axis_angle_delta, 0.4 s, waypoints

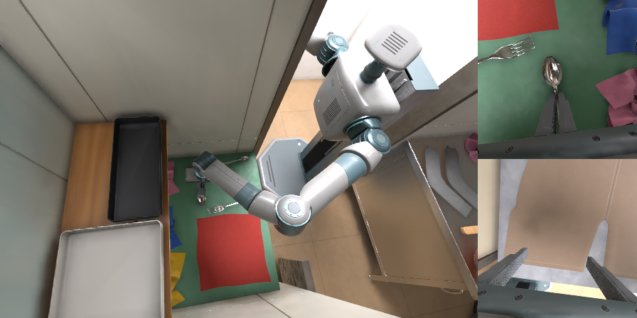R 492 -240 929, 0 0 -100, 0 -100 0, 128. L 709 234 820, 10 0 -99, 99 0 10, 6. Base. Camera 697 551 1850, -16 -38 -91, -98 14 12

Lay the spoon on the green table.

right position: 0.0 0.0 0.0; rotation: -0.25 -0.97 0.01 0.1
left position: -0.8 0.6 4.3; gripper: 0.5
